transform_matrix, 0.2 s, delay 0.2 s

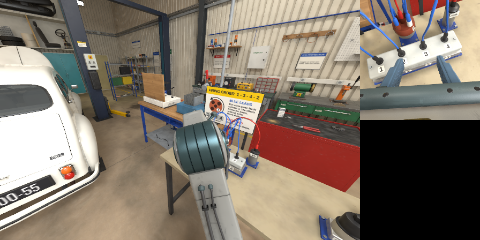R 633 -90 243, 36 -61 -71, -87 -50 -1, 59. Base. Camera 15 147 655, 90 -3 -43, -4 -100 0
matrix: 0.346 -0.869 0.355 0.633 -0.619 -0.496 -0.610 -0.090 0.706 -0.009 -0.709 0.243; gripper: 0.059
base: 0.000 0.000 0.000

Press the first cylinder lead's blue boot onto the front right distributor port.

matrix: 0.344 -0.872 0.349 0.613 -0.621 -0.490 -0.612 -0.070 0.705 -0.006 -0.709 0.241
